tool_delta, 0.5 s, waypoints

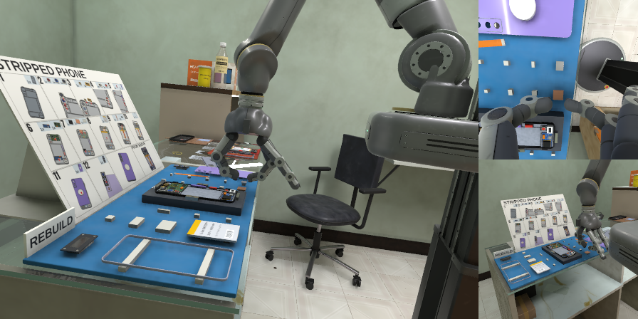R 29 199 709, 0 100 0, 99 0 -11, 19, tips 0 -22 158, 30 122 160, 0 20 160, -30 125 157. Base. Camera 240, 2 21 98, 100 -10 0

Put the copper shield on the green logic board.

R500500522500499500501t500500500i500504496m500500500r500500500 B500500500
